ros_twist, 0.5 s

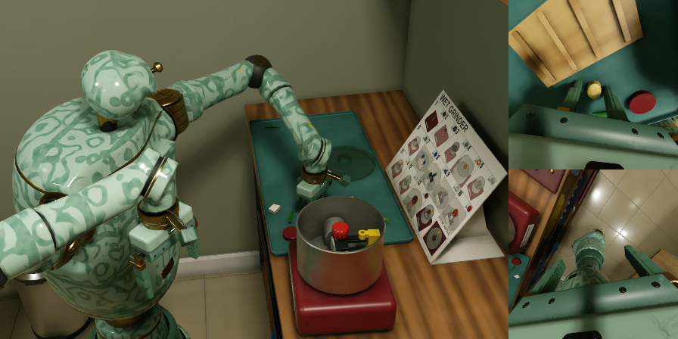R 312 -229 327, 1 0 -100, -29 -96 0, 110. L 414 370 19, -1 0 -100, -27 -96 0, 41. Base. Camera 767 -914 1091, -31 76 -57, 94 34 -6

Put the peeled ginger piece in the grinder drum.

right_twist: {linear: {x: 0.000, y: 0.000, z: 0.000}, angular: {x: 0.00, y: 0.00, z: 0.00}}
right_gripper: {position: 0.110}
left_twist: {linear: {x: 0.001, y: 0.000, z: -0.001}, angular: {x: 0.00, y: 0.00, z: 0.00}}
left_gripper: {position: 0.034}
cmd_vel: {linear: {x: 0.000, y: 0.000}, angular: {z: 0.000}}
